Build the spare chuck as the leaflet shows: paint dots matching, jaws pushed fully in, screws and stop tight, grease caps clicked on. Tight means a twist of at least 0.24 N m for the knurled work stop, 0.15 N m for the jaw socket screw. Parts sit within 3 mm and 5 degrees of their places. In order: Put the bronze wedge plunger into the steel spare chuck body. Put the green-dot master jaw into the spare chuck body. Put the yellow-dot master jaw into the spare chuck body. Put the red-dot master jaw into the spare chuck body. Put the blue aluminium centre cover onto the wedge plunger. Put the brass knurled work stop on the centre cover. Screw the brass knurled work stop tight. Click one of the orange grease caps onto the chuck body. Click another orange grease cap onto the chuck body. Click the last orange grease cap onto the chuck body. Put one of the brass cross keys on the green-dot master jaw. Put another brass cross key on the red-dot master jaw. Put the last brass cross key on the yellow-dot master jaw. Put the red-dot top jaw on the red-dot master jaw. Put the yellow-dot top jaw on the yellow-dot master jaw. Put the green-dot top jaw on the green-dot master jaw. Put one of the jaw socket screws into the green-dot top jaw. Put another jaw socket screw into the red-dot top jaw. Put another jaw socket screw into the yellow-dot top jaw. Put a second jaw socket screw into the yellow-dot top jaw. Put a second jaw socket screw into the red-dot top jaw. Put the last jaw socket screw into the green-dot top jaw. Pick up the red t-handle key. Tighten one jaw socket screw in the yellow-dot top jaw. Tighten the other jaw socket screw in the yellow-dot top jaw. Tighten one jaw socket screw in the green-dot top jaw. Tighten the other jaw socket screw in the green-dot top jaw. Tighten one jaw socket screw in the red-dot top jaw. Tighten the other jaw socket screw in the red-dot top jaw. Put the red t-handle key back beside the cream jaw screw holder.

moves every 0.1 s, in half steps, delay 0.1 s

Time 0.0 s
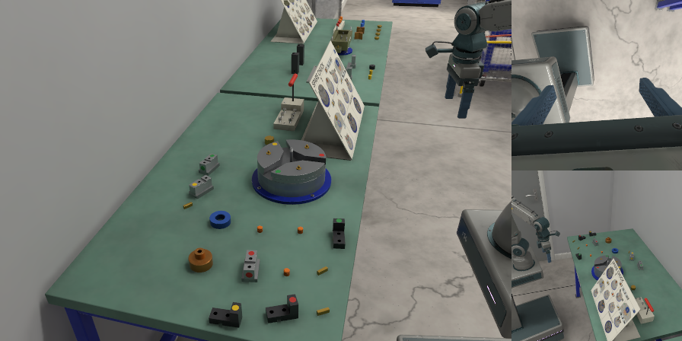C533 R627641536501600500506500600110e669563461

hold
R500496500
R500484500e500484500
R500468500e500466500
R500454500e500456500
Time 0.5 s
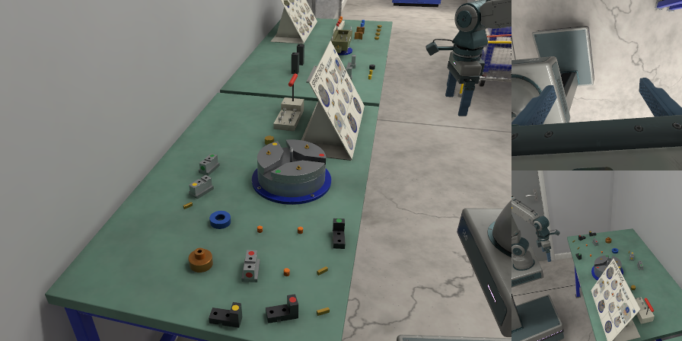C533 R627637536500600500506500600110e669559461

R500446500e502458499
R500452500e500460500
R500458500e500460500
R500460500e500460500
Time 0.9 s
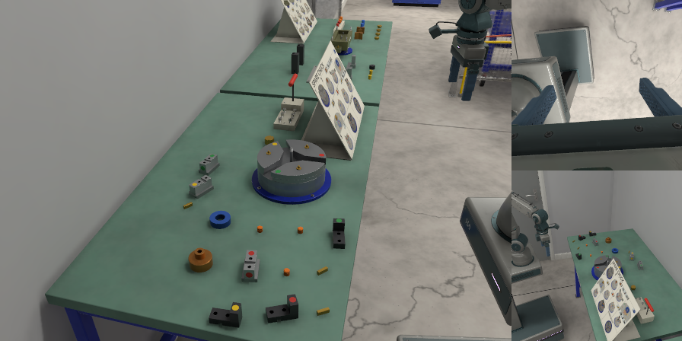C533 R627627536500600500506500600110e669550461

R500462500e500460500
R500462500e500460502
R500466500e498458501
R500476500e496462501
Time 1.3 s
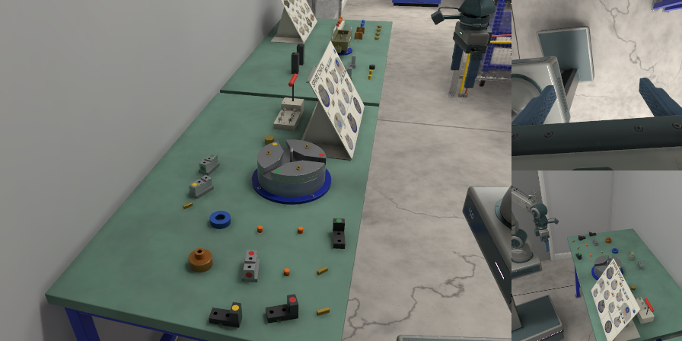C533 R627618536500600500506500600110e669541461

Re498480501
hold
hold
hold
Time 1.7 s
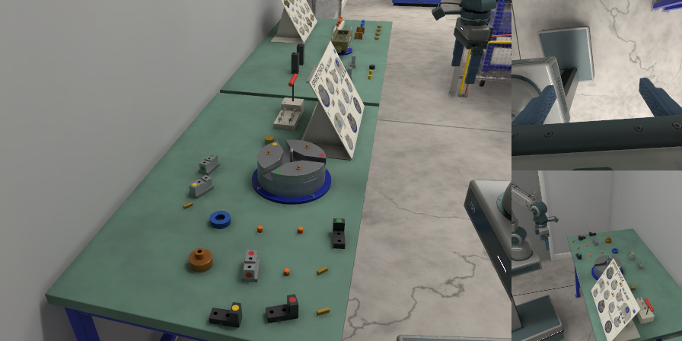C533 R627617536500600500506500600110e669539461

hold
R490498508500502502500
R479494517501504504500
R459488531500508506500
R443484539501512511500
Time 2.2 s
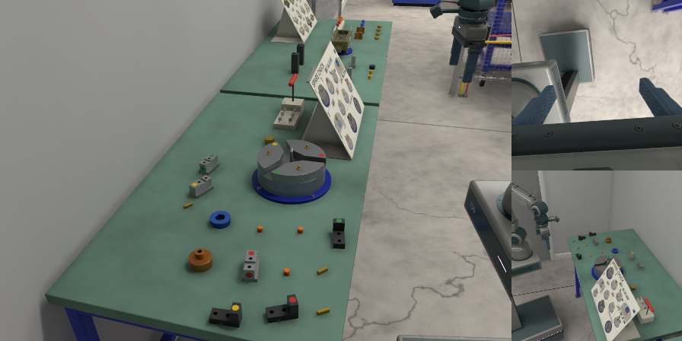C533 R625617538499600500507500600110e667538462

R427478545502518515500
R418472547503522519500
R415472551505522520500
R414472555506520518500
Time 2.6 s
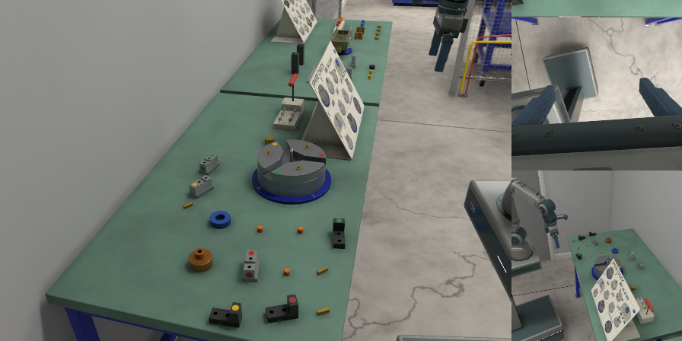C533 R607611548487599503522500597110e654538470

R413472556506520518500
R415474557508520518500
R423476553508518518500
R433478545506516516500
